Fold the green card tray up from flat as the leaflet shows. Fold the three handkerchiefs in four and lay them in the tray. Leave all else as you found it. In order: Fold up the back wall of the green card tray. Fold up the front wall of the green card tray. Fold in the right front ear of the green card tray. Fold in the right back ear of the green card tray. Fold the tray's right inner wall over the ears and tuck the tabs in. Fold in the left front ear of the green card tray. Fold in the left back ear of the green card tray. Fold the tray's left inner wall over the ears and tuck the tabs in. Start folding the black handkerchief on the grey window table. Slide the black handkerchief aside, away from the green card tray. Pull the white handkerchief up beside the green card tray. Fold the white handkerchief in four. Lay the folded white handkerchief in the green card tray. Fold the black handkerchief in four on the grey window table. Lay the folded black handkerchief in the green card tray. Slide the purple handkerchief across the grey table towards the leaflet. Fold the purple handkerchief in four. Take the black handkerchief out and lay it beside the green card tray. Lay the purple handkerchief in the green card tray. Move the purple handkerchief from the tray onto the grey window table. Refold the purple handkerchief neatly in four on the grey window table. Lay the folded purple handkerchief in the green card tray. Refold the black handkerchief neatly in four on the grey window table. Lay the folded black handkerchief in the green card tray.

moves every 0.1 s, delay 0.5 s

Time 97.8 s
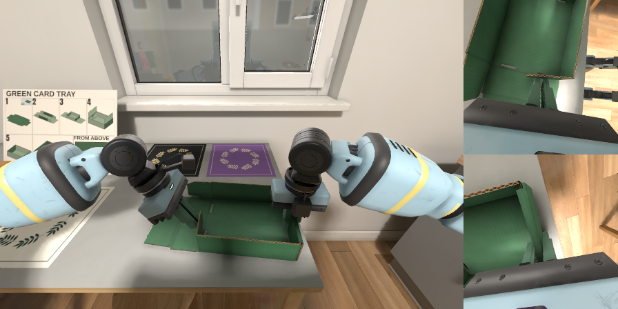C531 R536596320499600500600501490009e602555283 L479591318550586496491500400004e388557279 E500531

L509500497
hold
hold
hold
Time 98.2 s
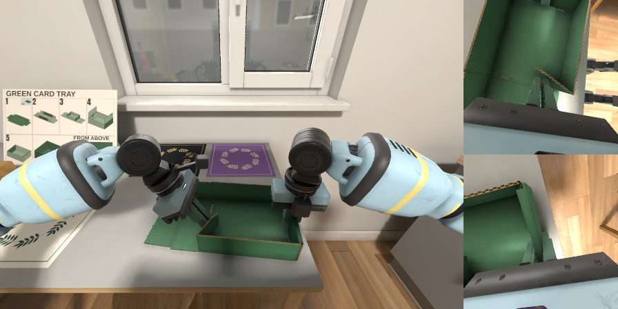C531 R536596320499600500600501490009e602555283 L487591318550586496491501400005e393557282 E500531

hold
L502501500
L504501499
L505501498
L505500497
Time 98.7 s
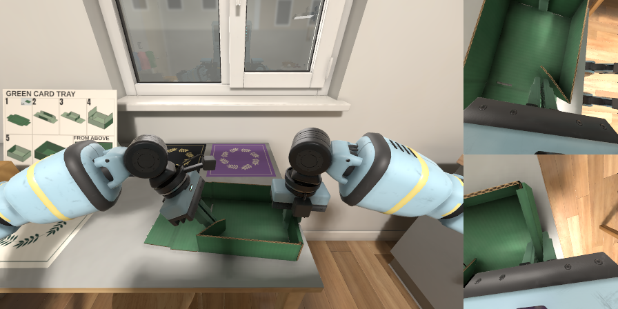C531 R536596320499600500600501490009e602555283 L490591317550586496491501400004e395557283 E500531

L505500497
L506500497
L505501497
L504501497
L504501497
